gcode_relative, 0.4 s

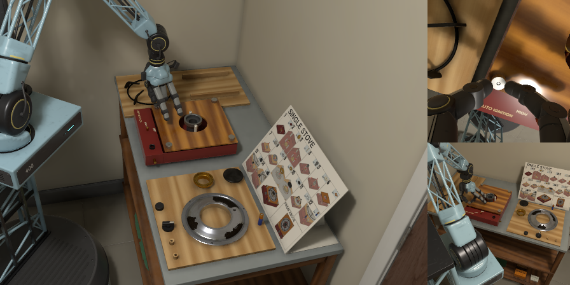R 306 535 108, 0 0 -100, 85 -52 0, 16, tips 0 -21 175, 30 119 161, 0 19 177, -30 120 161. Base. Camera 999 -851 1247, -23 72 -65, 93 37 8

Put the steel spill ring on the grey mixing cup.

G91 G1 X0.6 Y0.0 Z19.8 A0.0 B0.0 C0.0 S30.3
M100 (index) 0.0 0.9 -0.7
M100 (middle) 0.0 0.1 -0.2
